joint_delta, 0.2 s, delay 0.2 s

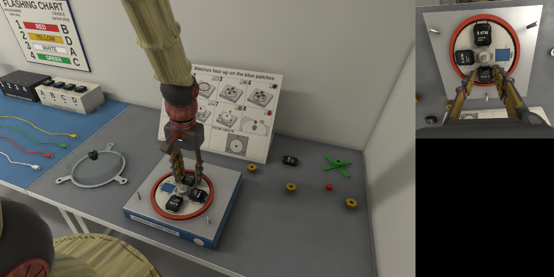R joints -14 8 42 106 0 23 3, 455 104 858, 0 0 -100, -19 98 0, 47. Torso joints 234. Base. Camera 66 -241 1393, 65 45 -61, 56 -83 -3

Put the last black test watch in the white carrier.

R502488493506500513498500 B500500500
